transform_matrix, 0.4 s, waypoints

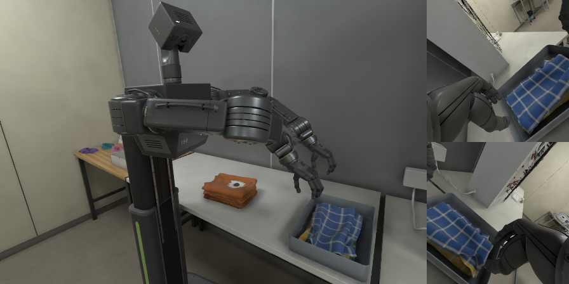R 486 103 197, 5 5 -100, 98 -17 4, 38, tips 13 14 104, 17 65 105, 3 65 105, -10 65 102, -23 66 92. L 527 311 195, 3 -1 -100, -98 20 -4, 35, tips 13 -16 104, 17 -63 105, 4 -63 105, -11 -63 102, -23 -65 92. Base. Camera 519 -577 547, -47 85 -25, 88 47 -6
right matrix: 0.169 0.985 0.048 0.486 0.984 -0.171 0.051 0.103 0.058 0.038 -0.998 0.197; gripper: 0.038; thumb: 0.013 0.014 0.104; index: 0.017 0.065 0.105; middle: 0.003 0.065 0.105; ring: -0.010 0.065 0.102; little: -0.023 0.066 0.092
left matrix: -0.203 -0.979 0.034 0.527 -0.979 0.203 -0.009 0.311 0.002 -0.035 -0.999 0.195; gripper: 0.035; thumb: 0.013 -0.016 0.104; index: 0.017 -0.063 0.105; middle: 0.004 -0.063 0.105; ring: -0.011 -0.063 0.102; little: -0.023 -0.065 0.092
base: 0.000 0.000 0.000

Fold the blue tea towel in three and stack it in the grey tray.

right matrix: 0.166 0.982 0.091 0.483 0.985 -0.170 0.036 0.106 0.051 0.084 -0.995 0.213; gripper: 0.039; thumb: 0.013 0.013 0.104; index: 0.017 0.064 0.105; middle: 0.004 0.065 0.105; little: -0.024 0.066 0.092
left matrix: -0.202 -0.976 0.085 0.526 -0.979 0.201 -0.019 0.308 0.001 -0.087 -0.996 0.213; gripper: 0.034; thumb: 0.013 -0.015 0.104; index: 0.018 -0.063 0.105; ring: -0.010 -0.062 0.102; little: -0.023 -0.064 0.092
